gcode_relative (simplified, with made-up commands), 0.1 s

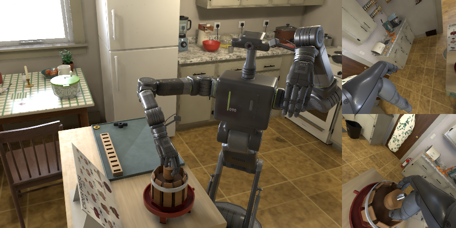R 552 -184 222, 0 0 -100, 58 82 0, 65, tips 15 6 125, 24 86 126, 6 85 126, -10 42 59, -22 41 53. L 531 214 590, 0 0 -100, -100 0 0, 96, tips 15 12 123, 21 -106 124, 4 -106 125, -13 -107 122, -28 -104 102. Base. Camera 1484 210 999, -82 -35 -46, -40 91 3

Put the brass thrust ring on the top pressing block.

T1 G91 G1 X0.0 Y0.1 Z7.2 A0.0 B0.0 C0.0 S74.4
